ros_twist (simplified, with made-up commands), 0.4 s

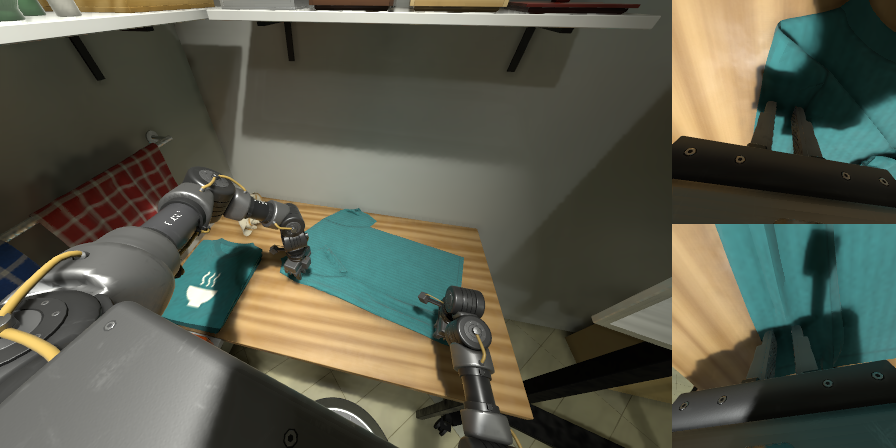R 488 -171 17, 0 0 -100, 100 0 0, 20. L 501 339 17, -1 0 -100, 100 -1 -1, 20. Base. Head 23 46. Camera 123 32 776, 64 27 -72, 39 -92 0

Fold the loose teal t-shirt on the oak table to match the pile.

right_twist: {linear: {x: -0.040, y: -0.002, z: 0.000}, angular: {x: 0.00, y: 0.00, z: 0.00}}
right_gripper: {position: 0.020}
left_twist: {linear: {x: -0.049, y: -0.001, z: 0.000}, angular: {x: 0.00, y: 0.00, z: 0.00}}
left_gripper: {position: 0.020}
cmd_vel: {linear: {x: 0.000, y: 0.000}, angular: {z: 0.000}}
head: {pan: 0.00, tilt: 0.00}
